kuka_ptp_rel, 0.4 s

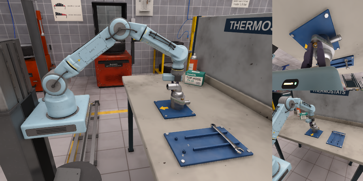R joints 1 48 -6 71 -15 72 79, 686 -42 97, 0 0 -100, 96 -28 0, 12. Torso joints 497. Base. Camera 312 -816 440, 17 90 -39, 98 -19 0

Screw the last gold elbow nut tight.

PTP_REL {A1 -6.54, A2 0.83, A3 -13.10, A4 0.94, A5 10.73, A6 1.11, A7 42.59}
GRIP(0.0)
